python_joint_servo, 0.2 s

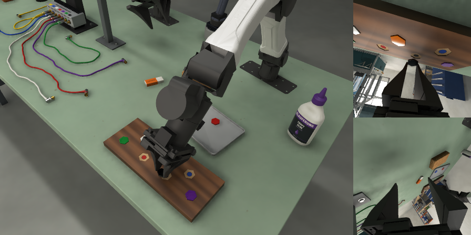R joints 35 -25 137 32 70 23, 229 -89 100, 26 60 -76, -39 78 48, 75. L joints -11 35 83 22 83 -1, 593 382 42, 65 0 -76, -11 99 -8, 22. Camera 783 636 545, -46 -52 -72, -75 66 2
right.servo_j([0.619, -0.440, 2.395, 0.554, 1.226, 0.403])
right.gripper.move(0.075)
left.servo_j([-0.189, 0.617, 1.446, 0.385, 1.454, -0.010])
left.gripper.move(0.022)

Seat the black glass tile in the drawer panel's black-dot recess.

left.servo_j([-0.184, 0.656, 1.358, 0.487, 1.460, -0.015])
left.gripper.move(0.018)
